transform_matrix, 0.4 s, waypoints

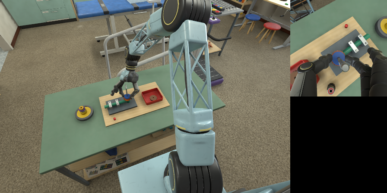R 646 74 891, -35 30 -89, 60 80 4, 33, tips 0 -30 176, 30 95 176, 0 27 177, -30 94 177. Base. Head -20 50. Camera 12 177 1629, 60 -22 -77, -34 -94 0
matrix: -0.724 0.595 -0.348 0.646 0.517 0.803 0.297 0.074 0.456 0.035 -0.889 0.891; gripper: 0.033; thumb: 0.000 -0.030 0.176; index: 0.030 0.095 0.176; middle: 0.000 0.027 0.177; ring: -0.030 0.094 0.177
base: 0.000 0.000 0.000
head: -0.349 0.874

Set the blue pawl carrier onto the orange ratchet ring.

matrix: -0.726 0.596 -0.343 0.646 0.519 0.802 0.295 0.073 0.451 0.036 -0.892 0.885; gripper: 0.019; thumb: 0.000 -0.022 0.174; middle: 0.000 0.016 0.175
head: -0.348 0.874
